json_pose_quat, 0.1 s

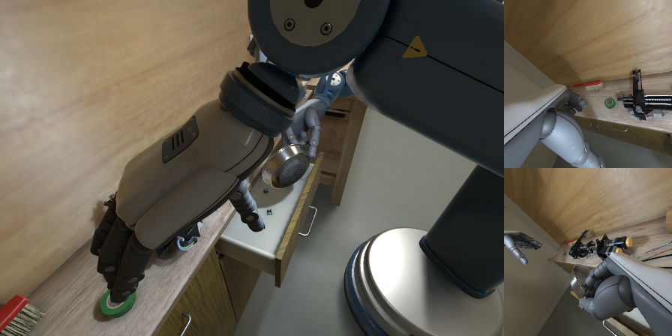R 537 -245 965, 24 91 -34, 93 -32 -18, 0, tips 22 55 176, 34 77 178, 9 74 177, -14 61 79, -31 59 72. L 861 15 1108, 2 -1 -100, -100 7 -2, 136, tips 21 15 175, 30 -149 177, 6 -149 178, -18 -150 173, -40 -147 146. Camera 838 216 1381, -22 -73 -65, -94 33 -6
{"right": {"position": [0.537, -0.245, 0.965], "rotation": [0.394, -0.695, -0.432, -0.419], "gripper": 0.000, "thumb": [0.022, 0.055, 0.176], "index": [0.034, 0.077, 0.178], "middle": [0.009, 0.074, 0.177], "ring": [-0.014, 0.061, 0.079], "little": [-0.031, 0.059, 0.072]}, "left": {"position": [0.861, 0.015, 1.108], "rotation": [0.004, -0.684, 0.730, -0.013], "gripper": 0.136, "thumb": [0.021, 0.015, 0.175], "index": [0.030, -0.149, 0.177], "middle": [0.006, -0.149, 0.178], "ring": [-0.018, -0.150, 0.173], "little": [-0.040, -0.147, 0.146]}}

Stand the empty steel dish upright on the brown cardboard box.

{"right": {"position": [0.530, -0.243, 0.987], "rotation": [0.295, -0.733, -0.472, -0.392], "thumb": [0.023, 0.081, 0.166], "index": [0.030, 0.060, 0.172], "middle": [0.008, 0.067, 0.174], "ring": [-0.015, 0.061, 0.080], "little": [-0.031, 0.059, 0.073]}, "left": {"position": [0.853, 0.052, 1.054], "rotation": [0.010, -0.660, 0.750, -0.035], "index": [0.030, -0.148, 0.177]}}
